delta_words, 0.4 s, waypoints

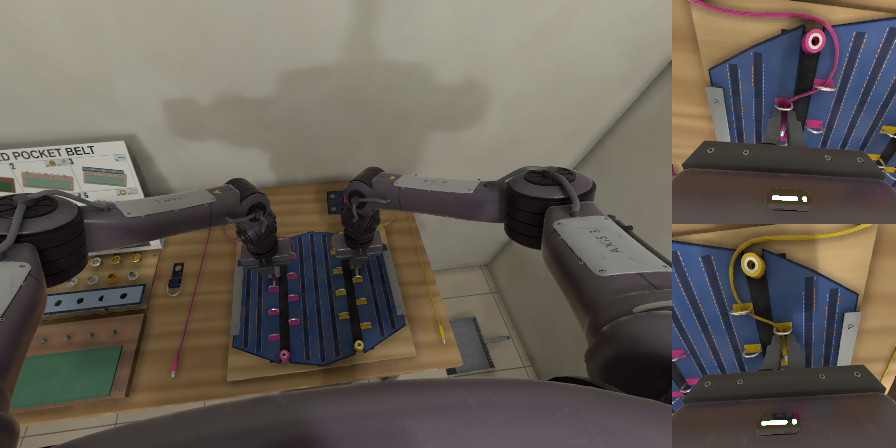R 52 722 370, 0 100 0, 99 0 12, 8. L -163 721 344, 0 100 -1, 99 0 13, 8. Base. Camera 1591, 0 82 57, 100 0 0

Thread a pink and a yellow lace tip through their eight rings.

R left 20 up 24 away 3 tipaway 0 close 8 L right 19 up 23 away 7 tipaway 0 close 8 B499500500
